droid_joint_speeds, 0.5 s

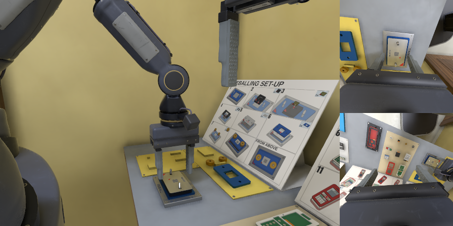R joints 8 -3 -2 110 -21 71 -4, 335 -335 1078, 0 0 -100, 0 100 0, 110. L joints -47 62 -16 91 -3 41 105, 426 -77 850, 1 0 -100, -91 41 -1, 66. Torso joints 535. Base. Camera 125 -402 1078, 65 74 -18, 75 -67 -2

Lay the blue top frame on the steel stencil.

[0.00, 0.00, 0.00, 0.00, 0.00, 0.00, 0.00, 0.00, 0.05, 0.35, -0.06, -0.82, 0.00, 0.50, 0.05, 0.38, 0.000, 0.000, 0.000, 0.000]
